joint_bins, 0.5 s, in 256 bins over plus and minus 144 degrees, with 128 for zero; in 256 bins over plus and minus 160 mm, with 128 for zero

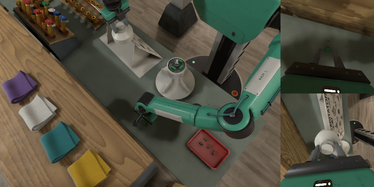R joints 112 68 -99 125 -76 94 -28, 446 -312 362, -1 1 -100, -100 8 1, 51. L joints 80 10 -113 78 -108 62 -98, 629 -2 31, 19 2 -98, 9 -100 0, 42. Torso joints 659. Camera 757 266 1076, -19 -35 -92, -72 68 -11

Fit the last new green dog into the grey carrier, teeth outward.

128 128 128 128 128 128 128 96 127 127 131 124 131 133 145 97 128
